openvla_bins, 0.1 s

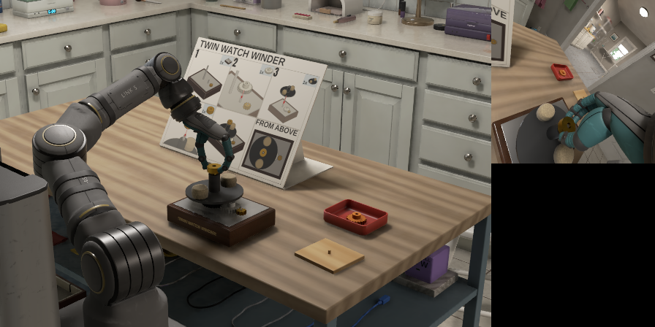R -64 4 1636, -1 93 37, 93 14 -33, 23, tips 12 22 104, 20 57 105, 5 57 105. Base. Camera 732, 0 -93 -37

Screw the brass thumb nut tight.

128 129 128 129 127 127 26 126 123 130 129 131 129 128 131 129 128 128 128
